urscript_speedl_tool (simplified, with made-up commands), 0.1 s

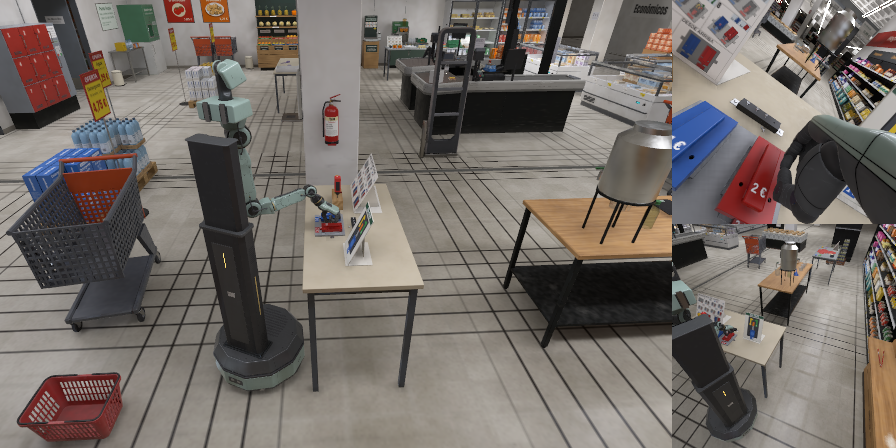R -31 1203 1978, 0 100 0, 100 0 -2, 0, tips 23 47 128, 25 63 130, 8 52 82, -13 49 73. Base. Camera 2133, 0 52 85, 100 0 0

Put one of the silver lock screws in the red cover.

speedl(in_tool([0.021, 0.056, -0.002, 0.00, 0.00, 0.00]), a=5)
rq_move(255)
set_thumb([0.000, -0.040, 0.010])
set_index([-0.010, 0.050, 0.010])
set_middle([0.000, -0.010, 0.020])
set_ring([0.000, 0.001, 0.029])
set_base([0.000, 0.000, 0.00])
